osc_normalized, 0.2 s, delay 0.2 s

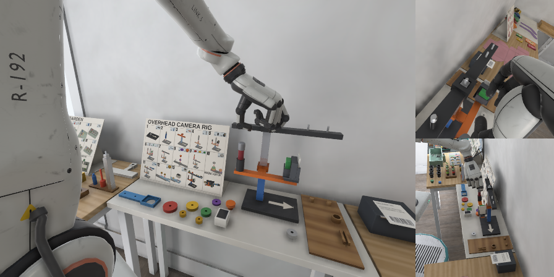R 624 36 314, 18 8 -98, 42 -91 1, 27, tips 24 33 155, 23 101 157, 9 62 103, -14 58 90, -31 57 81. Camera 74 -211 481, 72 62 -31, 65 -76 1

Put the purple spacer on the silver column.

[-0.164, 0.077, -0.237, -0.040, 0.059, 0.102, 0.61, 0.000, 0.000, 0.000, 0.000, 0.000, 0.000, 0.000, 0.000, 0.000, 0.000, -0.006, 0.005, -0.002, -0.003, 0.006]
